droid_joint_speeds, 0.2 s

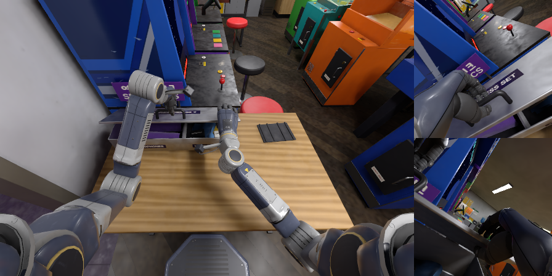R joints 31 17 -69 96 -61 -41 73, 594 -59 172, 81 0 -59, 59 0 81, 24, tips 15 27 125, 21 67 126, 4 66 125, -13 67 122, -28 69 109. L joints 9 45 -25 94 7 -95 19, 588 138 208, 8 0 -100, -100 -1 -8, 12, tips 15 -34 125, 21 -62 125, 4 -60 126, -12 -61 122, -28 -66 110. Torso joints 589. Base. Head 0 52. Camera 109 0 643, 61 0 -79, 0 -100 0

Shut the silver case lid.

[0.00, 0.00, 0.00, 0.00, 0.00, 0.00, 0.00, 0.90, 0.000, 0.000, 0.000, 0.000, 0.000, 0.000, 0.000, 0.000, 0.000, 0.000, 0.000, 0.000, 0.000, 0.000, 0.000, 0.00, 0.00, 0.00, 0.00, 0.00, 0.00, 0.00, 1.00, 0.000, -0.020, 0.000, 0.000, 0.016, 0.000, 0.000, 0.019, 0.001, 0.000, 0.010, 0.000, 0.000, 0.022, 0.000, 0.000, 0.000, 0.000, 0.00, 0.00, 0.00]
